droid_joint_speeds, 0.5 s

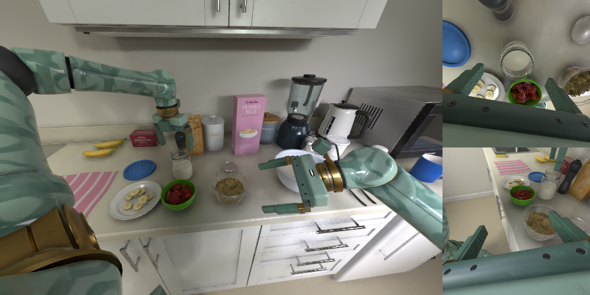R joints 81 12 -68 84 -79 74 -92, 428 138 174, -40 82 -42, 82 52 24, 110. L joints 2 121 -2 102 143 -86 56, 418 492 168, 6 2 -100, 36 -93 1, 110. Torso joints 306. Camera 149 57 454, 66 53 -53, 63 -78 0

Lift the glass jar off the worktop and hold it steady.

[-0.73, -0.14, 0.23, 0.11, 0.12, -0.87, 0.48, 0.00, 0.00, 0.00, 0.00, 0.00, 0.00, 0.00, 0.00, 0.00, 0.000]
